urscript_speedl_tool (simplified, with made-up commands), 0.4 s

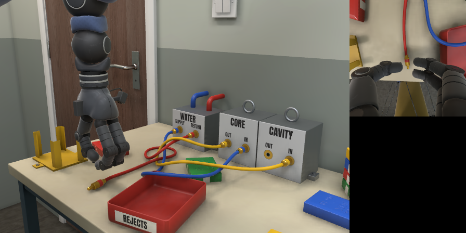R -169 305 718, 1 100 1, 71 0 -70, 22, tips 0 -23 158, 15 21 160, -15 22 160. Camera 362, 0 26 97, 100 0 0

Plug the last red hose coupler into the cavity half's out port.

speedl(in_tool([-0.017, -0.006, 0.032, 0.00, 0.00, -0.12]), a=5)
rq_move(218)
set_thumb([0.000, 0.000, 0.000])
set_index([0.000, 0.000, 0.000])
set_middle([0.000, 0.000, 0.000])
